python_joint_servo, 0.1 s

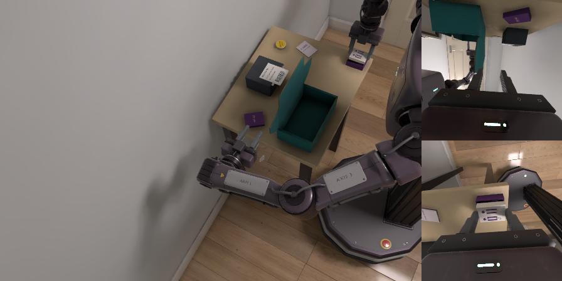R joints 14 108 -60 132 -36 -3 36, 239 -346 899, 4 21 -98, -98 22 1, 62. L joints 65 36 -80 47 -84 68 -11, 519 138 1007, -20 -96 -17, 98 -21 0, 40. Torso joints 805. Base. Camera 271 695 2184, 28 -37 -88, -93 -33 -16
right.servo_j([0.240, 1.892, -1.054, 2.309, -0.621, -0.059, 0.626])
right.gripper.move(0.062)
left.servo_j([1.141, 0.626, -1.388, 0.822, -1.468, 1.191, -0.196])
left.gripper.move(0.040)
torso.move(0.805)
base.move(0.000, 0.000, 0.000)

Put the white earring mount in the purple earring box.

right.servo_j([0.226, 1.857, -1.061, 2.284, -0.609, -0.080, 0.601])
right.gripper.move(0.059)
